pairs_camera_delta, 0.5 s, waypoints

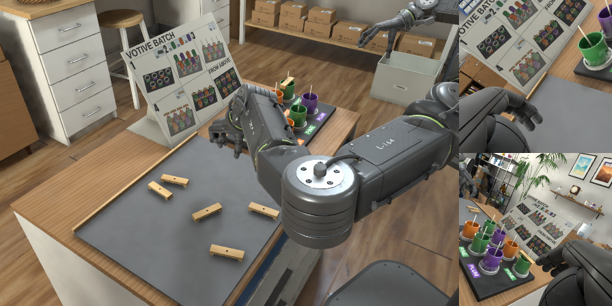R 477 -337 1198, -34 88 33, -94 -30 -18, 81, tips 13 -10 103, 18 89 104, 3 90 105, -11 90 102, -24 88 86. L -1 -11 885, -1 78 62, 61 50 -61, 42, tips 12 -12 105, 20 -67 105, 6 -66 105, -8 -34 55, -18 -33 50. Base. Camera 662, 1 -79 -62

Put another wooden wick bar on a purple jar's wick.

R: position x=+0 y=+0 z=+0 rotation rx=+0.0 ry=+0.0 rz=+0.0 index index_x=+0 index_y=+0 index_z=+0 | L: position x=-47 y=+104 z=-48 rotation rx=-0.6 ry=+4.0 rz=+3.0 grip=-1 thumb thumb_x=+0 thumb_y=+0 thumb_z=-1 index index_x=+0 index_y=+0 index_z=+0 middle middle_x=+0 middle_y=+1 middle_z=+0 ring ring_x=+0 ring_y=+0 ring_z=+0 little little_x=+0 little_y=+0 little_z=+0 | base forward=+0 left=+0 turn_left=+0.0
